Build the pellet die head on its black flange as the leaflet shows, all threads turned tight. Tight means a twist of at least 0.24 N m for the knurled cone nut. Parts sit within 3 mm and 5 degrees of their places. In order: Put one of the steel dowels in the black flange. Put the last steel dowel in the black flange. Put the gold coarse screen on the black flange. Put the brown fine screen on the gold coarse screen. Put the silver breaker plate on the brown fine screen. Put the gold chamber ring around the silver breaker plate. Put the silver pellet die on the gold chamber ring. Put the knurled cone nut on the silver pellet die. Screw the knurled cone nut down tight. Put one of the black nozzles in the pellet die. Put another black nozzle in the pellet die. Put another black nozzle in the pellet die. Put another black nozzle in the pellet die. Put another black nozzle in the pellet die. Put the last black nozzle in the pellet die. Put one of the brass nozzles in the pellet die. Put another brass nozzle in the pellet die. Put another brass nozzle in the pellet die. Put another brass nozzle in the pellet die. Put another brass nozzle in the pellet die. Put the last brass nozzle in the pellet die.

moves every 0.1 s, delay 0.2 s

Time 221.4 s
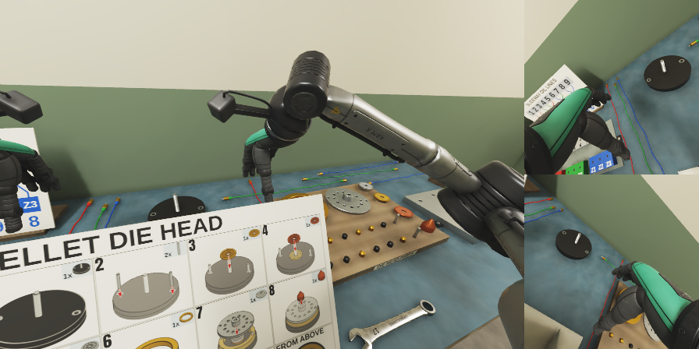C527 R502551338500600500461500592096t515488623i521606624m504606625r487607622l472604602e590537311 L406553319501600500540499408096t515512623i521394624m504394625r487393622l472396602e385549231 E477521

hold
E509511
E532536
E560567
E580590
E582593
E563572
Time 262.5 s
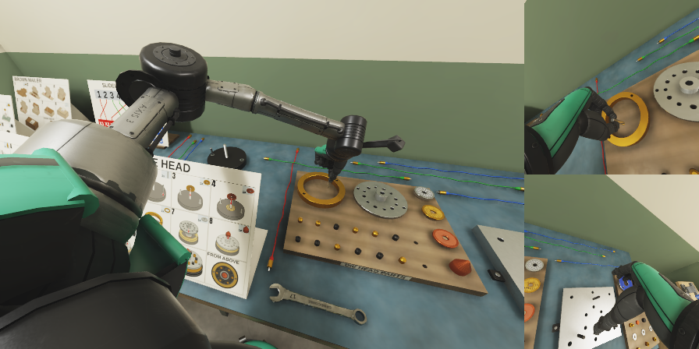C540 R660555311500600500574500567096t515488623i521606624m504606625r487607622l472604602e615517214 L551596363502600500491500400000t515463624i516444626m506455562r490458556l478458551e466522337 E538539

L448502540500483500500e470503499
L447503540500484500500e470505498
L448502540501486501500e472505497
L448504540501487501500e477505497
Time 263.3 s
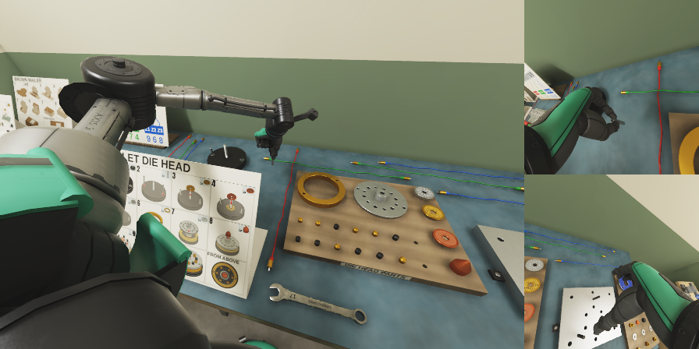C540 R660555311500600500574500567096t515488623i521606624m504606625r487607622l472604602e615517214 L508598396501600500536500407000t515463624i516444626m506455562r490458556l478458551e442526336 E538539

L453507537501492501500
L459509531501494501500
L467509525500496500500
L478509516500497500500
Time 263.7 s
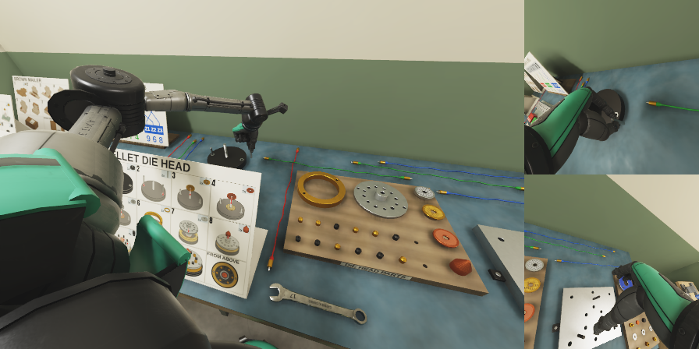C540 R660554311500600500574500567096t515488623i521606624m504606625r487607622l472604602e616517214 L485602413501600500549500413000t515463624i516444626m506455562r490458556l478458551e437528334 E538539

L487508510
L495505504
hold
hold
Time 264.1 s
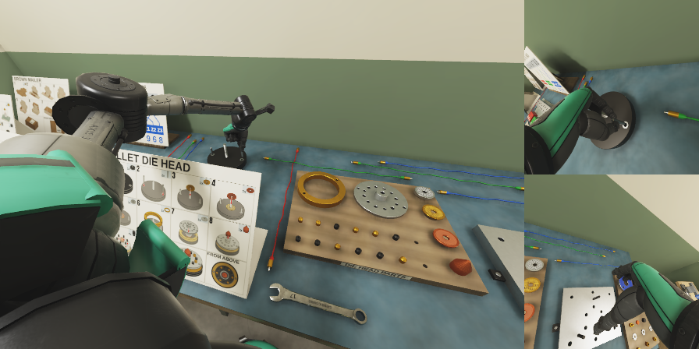C540 R660554311500600500574500567096t515488623i521606624m504606625r487607622l472604602e616517214 L477605419501600500552499414000t515463624i516444626m506455562r490458556l478458551e437531335 E538539

L499502499499499500500
L499505498
L499506499
L500505499499500500500
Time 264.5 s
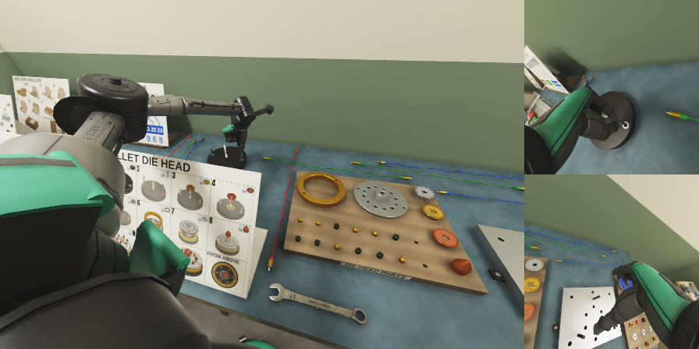C540 R660555311500600500574500567096t515488623i521606624m504606625r487607622l472604602e615517214 L476606420501600500552499415000t515463624i516444626m506455562r490458556l478458551e437532335 E538539

L500504500
L501504500
L500505500
L500505500
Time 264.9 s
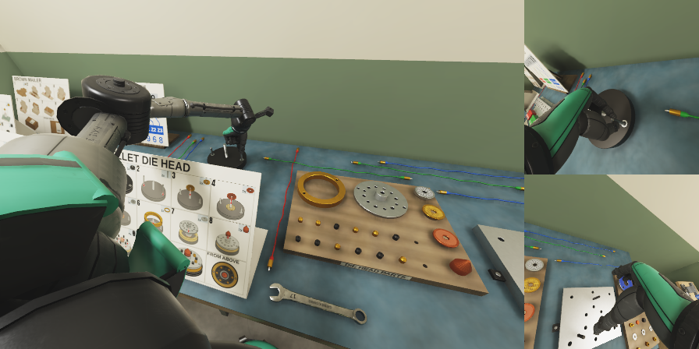C540 R660555311500600500574500567096t515488623i521606624m504606625r487607622l472604602e615517214 L476608419501600498553498415000t515463624i516444626m506455562r490458556l478458551e438532335 E538539

L500503500
L500501500
hold
hold
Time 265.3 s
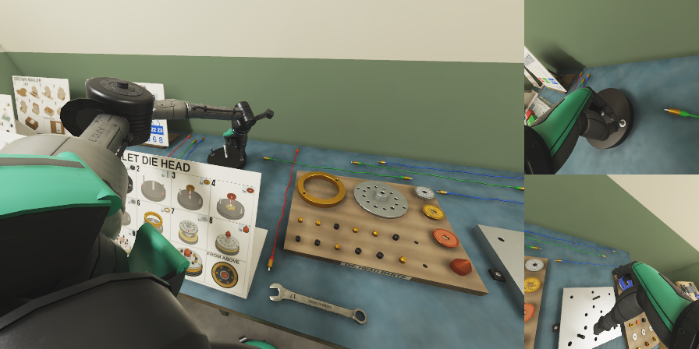C540 R660555311500600500574500567096t515488623i521606624m504606625r487607622l472604602e615517214 L476610419501600498553498415000t515463624i516444626m506455562r490458556l478458551e438533335 E538539

L500503499t502494498i501506498r500499500
L500506499t500498499i500502499r500499500
L500505500t500501500i500499500r500501500
Lt500501500i500499500r500501500
Lt500502500i500498500
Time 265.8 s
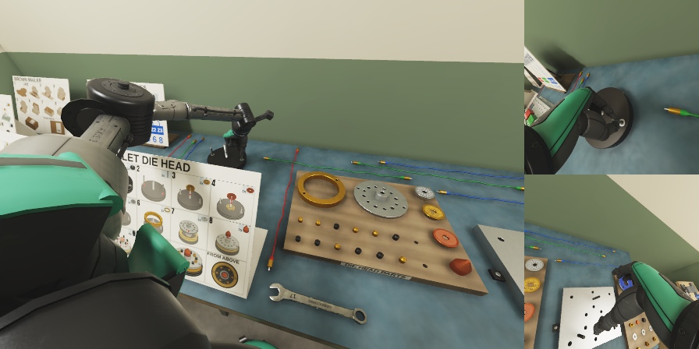C540 R660555311500600500574500567096t515488623i521606624m504606625r487607622l472604602e615517214 L476612419501600498553498415000t515463624i516444626m506455562r490457556l478458551e438534335 E538539

L500498499t500503500i500498500
L500491499t500506500i499494500m500500502r500500501l500501501
L500485500t500506500i499493500r500502503
L500483500m500501507r500501506l501502505
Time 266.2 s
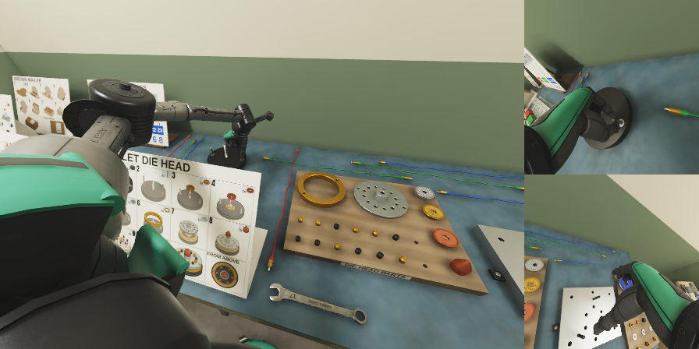C540 R660555311500600500574500567096t515488623i521606624m504606625r487607622l472604602e615517214 L476612419501600498553498415002t515466624i516442626m506455562r490458556l478458551e439534335 E538539

L502484499500501500500m500503506l501501504
L508483495500505501500m500501507r500500503l501501506
L517480490500511500500m500500505r500500502
L528477484500517500500r500500502l500501503e491488497
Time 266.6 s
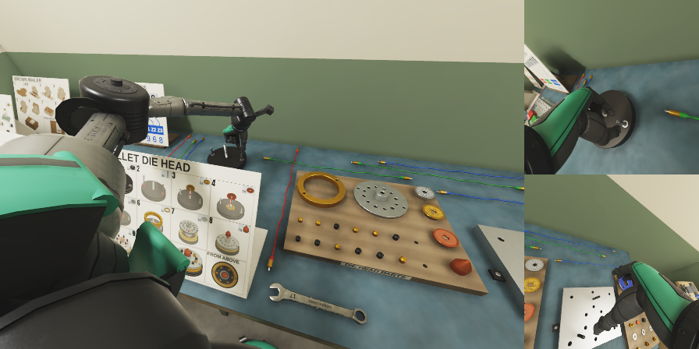C540 R660555311500600500574500567096t515488623i521606624m504606625r487607622l472604602e615517214 L476607419501600498553498415010t514471624i515435626m507456567r490460560l478460554e437532335 E538539

L537475479500522500500m500500502r500500502
L544475476500526500500r500500502l500500501
L547476474500528500500r500500502
L548477473500528500500
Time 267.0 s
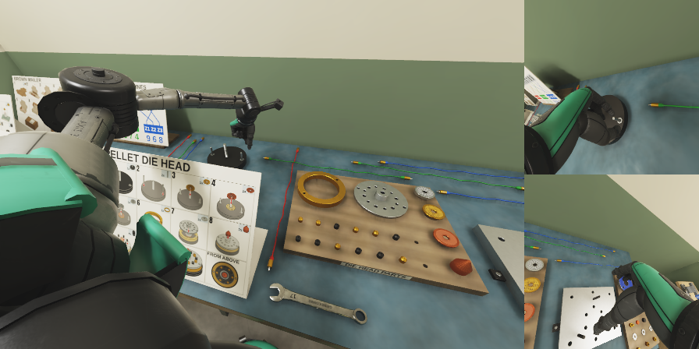C540 R660554311500600500574500567096t515488623i521606624m504606625r487607622l472604602e615517214 L487597413500600499533499405011t515471624i515435626m507457573r490460564l478461559e434528333 E538539

L548479473500528499500e503492500
L547480474500528499500e506491501
L545481475500528499500
L539485478500524499500
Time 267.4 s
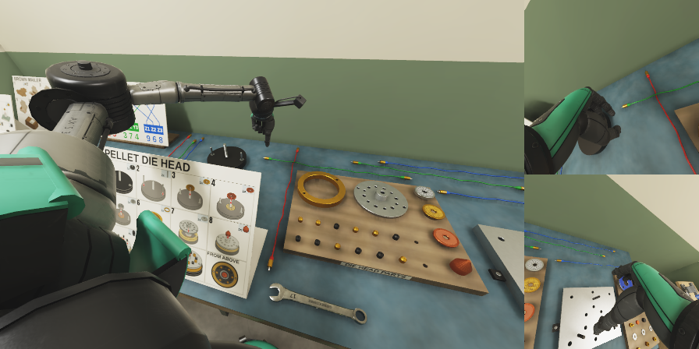C540 R660554311500600500574500567096t515488623i521606624m504606625r487607622l472604602e615517214 L506588403499600500494499400010t515471624i515435626m507457574r490460566l478461559e433526333 E538539

L531488482500519499500
L522492487500513500500
L514494492500509500500
L507497496
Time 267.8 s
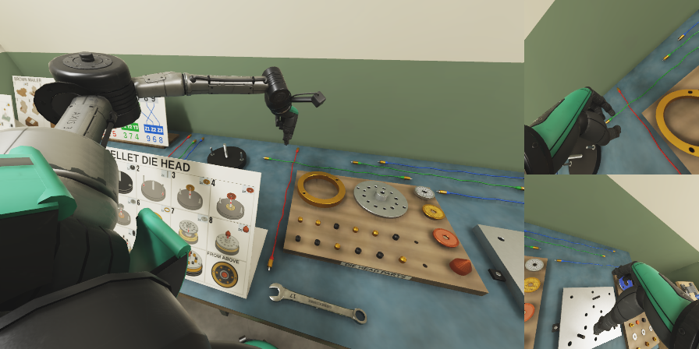C540 R660554311500600500574500567096t515488623i521606624m504606625r487607622l472604602e615517214 L521582395500600500463500407010t515471624i515435626m507457574r490460566l478461559e436523334 E538539

hold
hold
hold
hold
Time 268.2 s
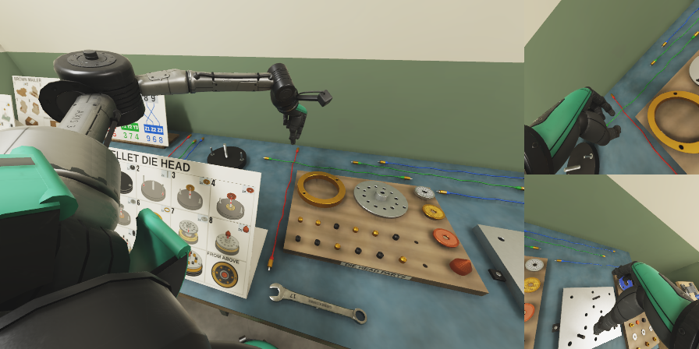C540 R660554311500600500574500567096t515488623i521606624m504606625r487607622l472604602e615517214 L526580392500600500453500412010t515471624i515435626m507457574r490460566l478461559e437523334 E538539

B500499500
B504492499
B509479497
B516464495
B520453494
L509499497 B523447493
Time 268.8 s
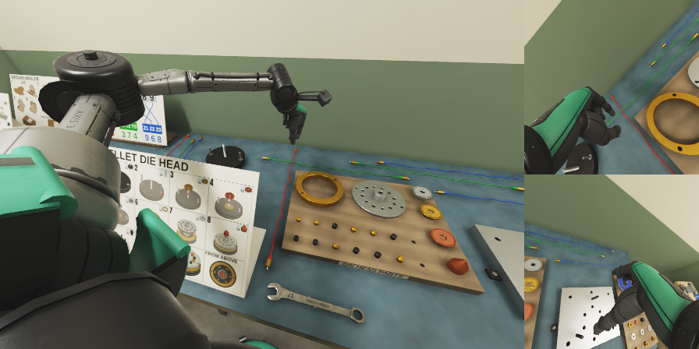C540 R660553311501600500574499567096t515488623i521606624m504606625r487607622l472604602e618517213 L527580392501600500453500412010t515471624i515435626m507457574r490460566l478461559e440523333 E538539

B523447493
B521453494
B516464496
B509479498
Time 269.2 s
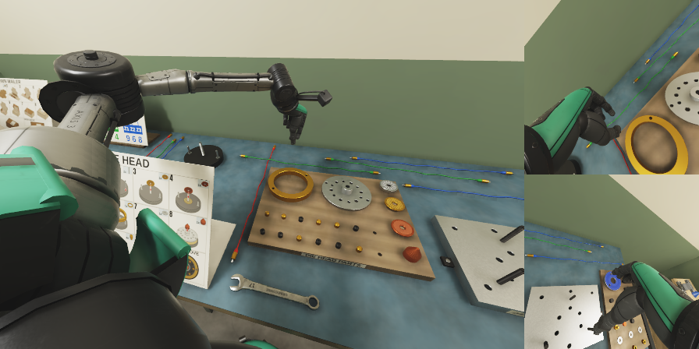C540 R659555311500600500574500567096t515488623i521606624m504606625r487607622l472604602e617517213 L526580392500600500453500412010t515471624i515435626m507457574r490460566l478461559e440523334 E538539

hold
hold
hold
hold
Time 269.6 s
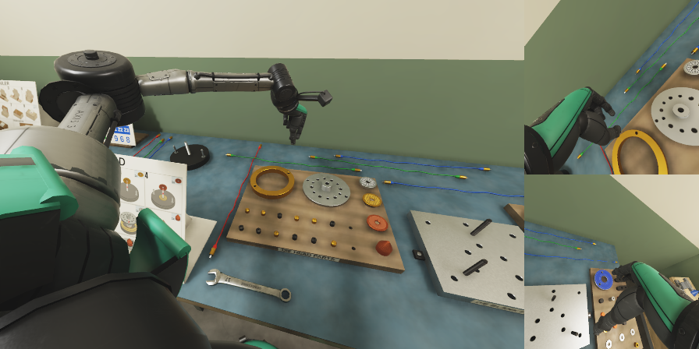C540 R659555311499600500574500567096t515488623i521606624m504606625r487607622l472604602e613517214 L526580392499600500453500412010t515471624i515435626m507457574r490460566l478461559e436523334 E538539

hold
hold
hold
hold
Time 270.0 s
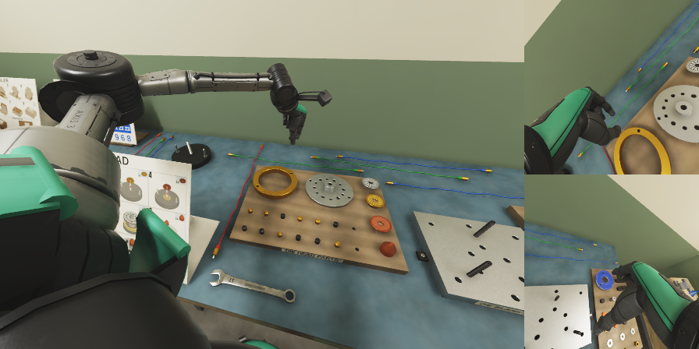C540 R660554311500600500574500567096t515488623i521606624m504606625r487607622l472604602e616517214 L526580392500600500453500412010t515471624i515435626m507457574r490460566l478461559e438523334 E538539

hold
hold
hold
Lt500504501i500495501m499500504
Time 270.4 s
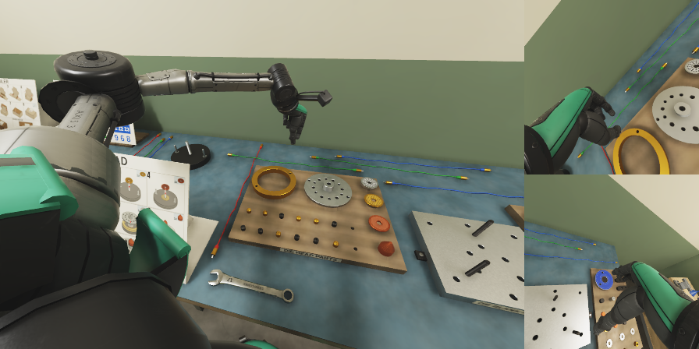C540 R660554311500600500574500567096t515488623i521606624m504606625r487607622l472604602e616517214 L526580392500600500453500412010t515471624i515435626m507457574r490460566l478461559e438523334 E538539

Lt500515502i500482502m499498518
Lt500529501i502471500m498479540
Lt501534498i505469497m498447545
Lt501526497i508477497m500447530
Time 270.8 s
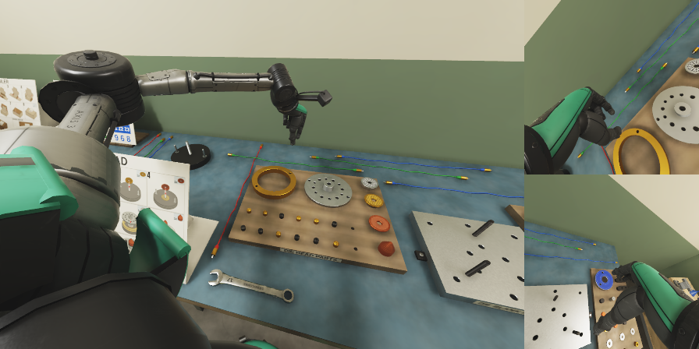C540 R660554311500600500574500567096t515488623i521606624m504606625r487607622l472604602e615517214 L526580392500600500453500412014t514474625i515432626m506457576r490460566l478461559e437523334 E538539

Lm502459510
Lm502481501
Lm501491500
Lt500498500i500506501m500502499
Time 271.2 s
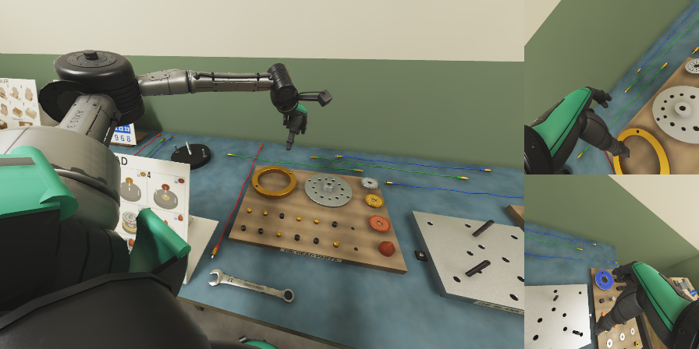C540 R660554311500600500574500567096t515488623i521606624m504606625r487607622l472604602e615517214 L526580392500600500453500412096t515511623i523395624m505402626r490460566l478461559e438523334 E538539

L504500497500502500500t500493501i500511501m500510499
L510500494500506500500t500488501i500514501m500512500
L519502489500511500500t500489501i500507500m500506500
L527505486500515500500i500501500r500500499
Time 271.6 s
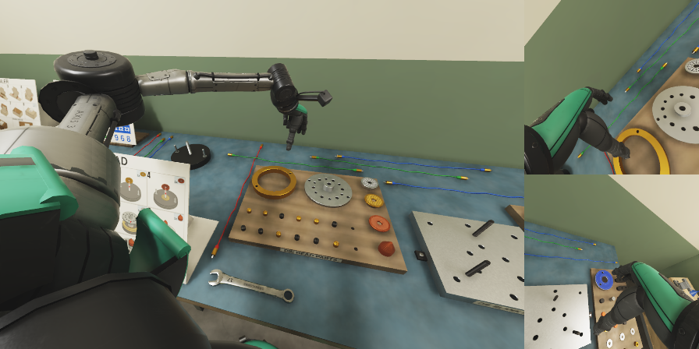C540 R660554311500600500574500567096t515488623i521606624m504606625r487607622l472604602e615517214 L527580392500600500453500412094t515509624i523401625m506399625r490460566l478461559e438523334 E538539

L536510480500520500500t499499500i500501500m500502500r500500501
L544513476500524500500t500499500i501500500m500501500
L548516473500527499500t500495500i500503500m500503500r500500499l500500499e530505507
L550517473499528499500t500499500i500501500r499500500l501500500e534507505
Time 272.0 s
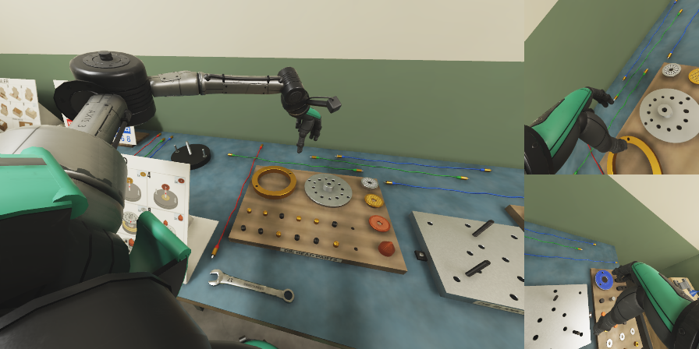C540 R660554311500600500574500567096t515488623i521606624m504606625r487607622l472604602e615517214 L537582386499600500436500423077t515499625i523407625m506406625r490460566l478461559e443524336 E538539

L550519473499529499500t500498500r499500500e538511504
L550522473500529499500t500494500i500503500m500504500r500500499l500500499
L549523474500528499500t500499500i500501500m500501500r501500500l500500501
L548525474500527499500t500495500i500503500m500503500r500500499l500500499
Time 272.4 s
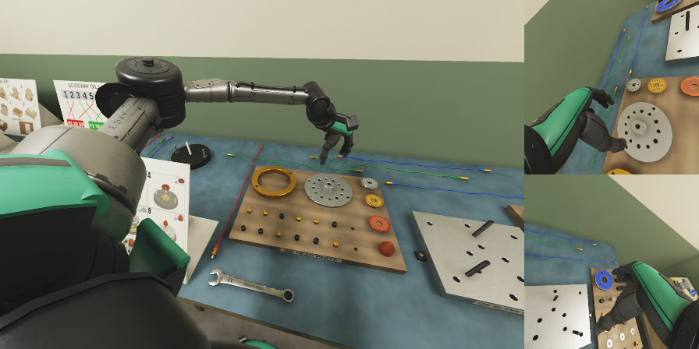C540 R660555311500600500574500567096t515488623i521606624m504606625r487607622l472604602e615517214 L555588377500600500414500449072t515496625i524409625m506408625r490460566l479461559e457527338 E538539

L545528475500525500500t500503500i500499500m501500500r500500501l500500501
L542529477500523500500
L533529481500519499500i500499500
L524528486500514499500
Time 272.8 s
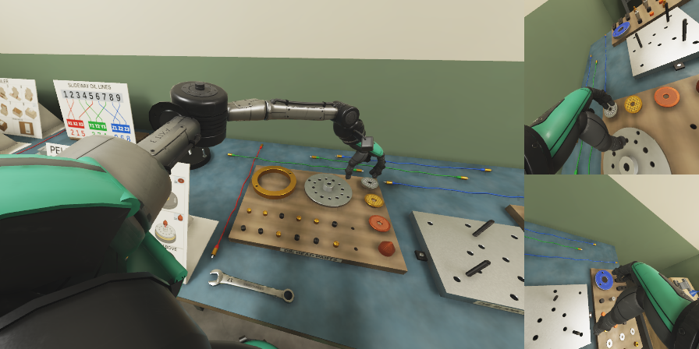C540 R660554311500600500574500567096t515488623i521606624m504606625r487607622l472604602e615517214 L577599365500600500400500490066t515493625i523412625m506411625r490460565l479461559e475537336 E538539

L513523493501508499500
L506517496501504500500
L501509500
Le502498499
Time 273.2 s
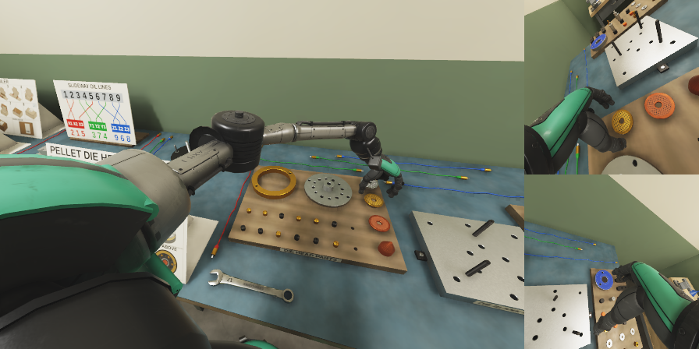C540 R659554311500600500574500567096t515488623i521606624m504606625r487607622l472604602e615517214 L588610359500600499401500512070t515496625i524411625m507411625r490460566l478461560e489547330 E538539

hold
L500499500
L500501500t500498500i500502500m499502500
L500507499500500499500t500496500i500505500m499505500
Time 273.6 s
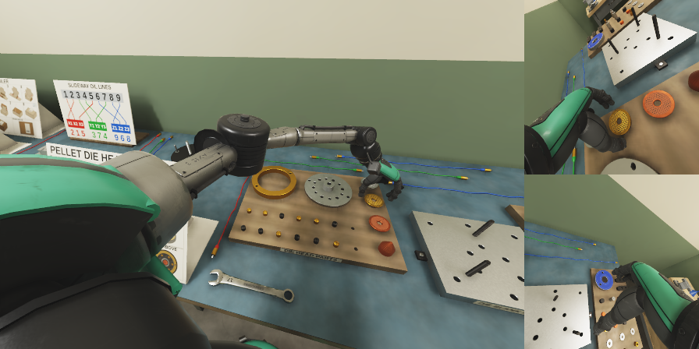C540 R660554311500600500574500567096t515488623i521606624m504606625r487607622l472604602e615517214 L588613359500600500401500513070t515496625i524411625m507411625r490460566l478461560e491548330 E538539

L499514499t500496500
L499514499t500496500i500505500m500505500
L500508500500501500500t500496500i500505500m500505500
Lt500496500i500505500m500505500
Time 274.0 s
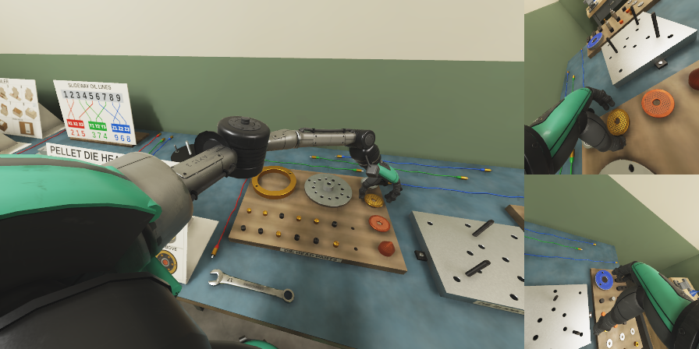C540 R660554311500600500574500567096t515488623i521606624m504606625r487607622l472604602e615517214 L588616359501600500401501513063t515493625i523415625m506415625r490460566l478461560e491549329 E538539

Lt500496500i500505500m500505500
Lt500496500i500505500m500505500
Lt500496500i500505500m500505500
Lt500498500i500501500m500501500
